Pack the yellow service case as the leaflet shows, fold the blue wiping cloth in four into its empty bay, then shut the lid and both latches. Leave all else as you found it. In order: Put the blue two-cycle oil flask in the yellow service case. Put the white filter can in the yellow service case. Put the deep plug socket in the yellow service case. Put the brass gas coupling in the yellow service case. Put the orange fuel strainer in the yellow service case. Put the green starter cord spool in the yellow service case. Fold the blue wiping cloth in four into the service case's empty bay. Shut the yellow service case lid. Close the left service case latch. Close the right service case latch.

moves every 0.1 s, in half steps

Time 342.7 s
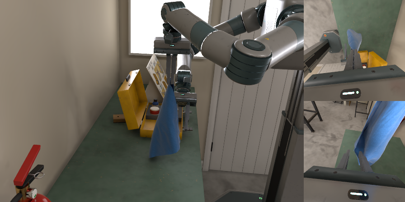C523 R535649514491564424401500511036e558583646 L520591505502599517400501507003e564548426

R496538443500500500497 L503498503
R498538453
R498532459500500500483
R499522473
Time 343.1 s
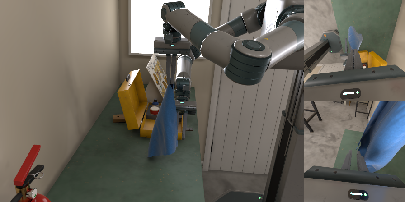C523 R534656506492564424401500511016e558586636 L520591505502599517400501507003e564548426

R500512485500500500484
R502504493
R501502498
hold
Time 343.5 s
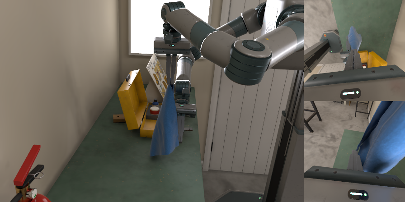C523 R533657503492564424401500511000e558587633 L520591505502599517400501507003e564548426

R504500499
hold
hold
hold
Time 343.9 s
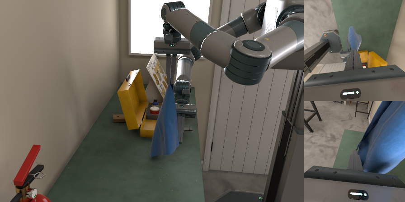C523 R533658503492564424401500511000e558587633 L520591505502599517400501507003e564548426

hold
hold
hold
hold
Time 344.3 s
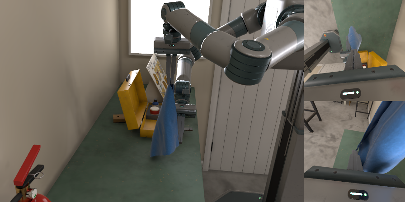C523 R533658503492564424401500511000e558587633 L520591505502599517400501507003e564548426

hold
hold
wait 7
R502498501501500502530
hold
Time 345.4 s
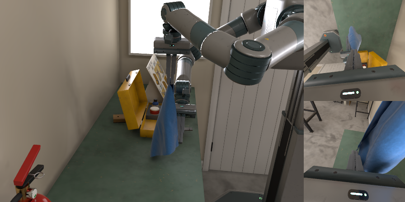C523 R533658503492564424401500511015e558587633 L520591505502599517400501507003e564548426

hold
hold
hold
hold
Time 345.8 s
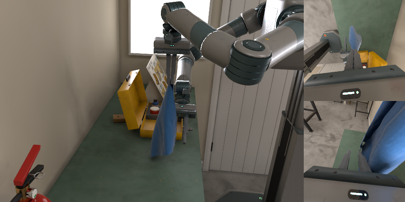C523 R533658503491565424401500511030e559587633 L520591505502599517400501507003e564548426

hold
hold
hold
hold
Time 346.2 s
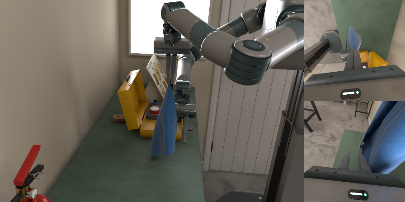C523 R533658503491565424401500511030e559587633 L520591505502599517400501507003e564548426

hold
hold
hold
R508484525500512500503
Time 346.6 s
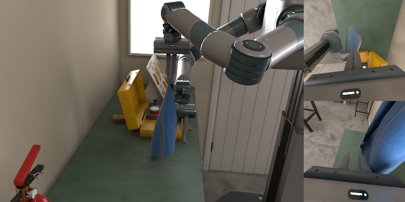C523 R533658503491565424401500511030e559587633 L520591505502599517400501507003e564548426

R514468546500524500504
R515456564498534501500
R513452567498536501500
R507464550498528501500
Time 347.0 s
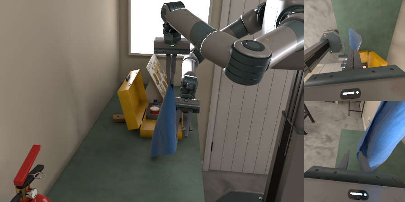C523 R535653511480565426403500525034e566596643 L520591505502599517400501507003e564548426

R503478528
hold
hold
hold
